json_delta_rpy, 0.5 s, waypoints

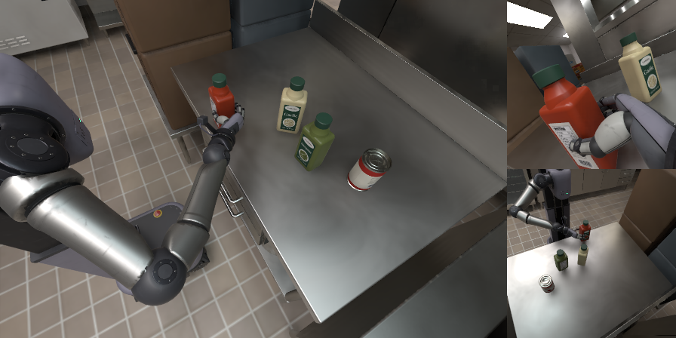R 484 -5 985, 3 97 -23, 100 -2 2, 53, tips 14 7 104, 17 72 105, 4 72 105, -11 72 102. Camera 296 -507 1495, 27 45 -85, 87 -49 2

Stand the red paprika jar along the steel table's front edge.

{"arm": {"position": {"x": -0.5, "y": -0.2, "z": -1.0}, "rotation": {"roll": 0.0, "pitch": 0.3, "yaw": 0.0}, "grip": 0.92, "thumb": {"thumb_x": -1.0, "thumb_y": -14.5, "thumb_z": -1.0}, "index": {"index_x": 0.1, "index_y": 14.5, "index_z": 0.0}, "middle": {"middle_x": -0.1, "middle_y": 13.2, "middle_z": 0.0}, "ring": {"ring_x": 0.0, "ring_y": 12.0, "ring_z": 0.0}}}
